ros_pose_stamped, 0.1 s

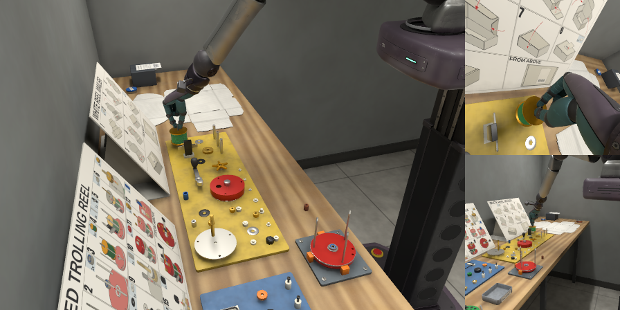R 665 -293 85, 0 1 -100, 85 -53 0, 0, tips 15 39 125, 16 55 126, 6 44 68, -10 40 60, -21 39 54. Base. Camera 629 773 614, -11 -84 -53, -99 15 -3
pose: {position: {x: 0.6653, y: -0.2933, z: 0.0854}, orientation: {x: -0.875, y: -0.483, z: -0.001, w: 0.004}}
gripper: {position: 0.0000}
thumb: {thumb_x: 0.0148, thumb_y: 0.0386, thumb_z: 0.1247}
index: {index_x: 0.0162, index_y: 0.0553, index_z: 0.1260}
middle: {middle_x: 0.0065, middle_y: 0.0438, middle_z: 0.0678}
ring: {ring_x: -0.0095, ring_y: 0.0399, ring_z: 0.0599}
little: {little_x: -0.0208, little_y: 0.0394, little_z: 0.0541}
base: {forward: 0.0000, left: 0.0000, turn_left: 0.000}

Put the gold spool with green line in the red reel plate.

pose: {position: {x: 0.6654, y: -0.2932, z: 0.0865}, orientation: {x: -0.875, y: -0.483, z: -0.001, w: 0.004}}
thumb: {thumb_x: 0.0158, thumb_y: 0.0448, thumb_z: 0.1229}
index: {index_x: 0.0171, index_y: 0.0494, index_z: 0.1241}
middle: {middle_x: 0.0065, middle_y: 0.0438, middle_z: 0.0666}
ring: {ring_x: -0.0097, ring_y: 0.0401, ring_z: 0.0604}
little: {little_x: -0.0215, little_y: 0.0404, little_z: 0.0539}
base: {forward: 0.0000, left: -0.0001, turn_left: 0.000}
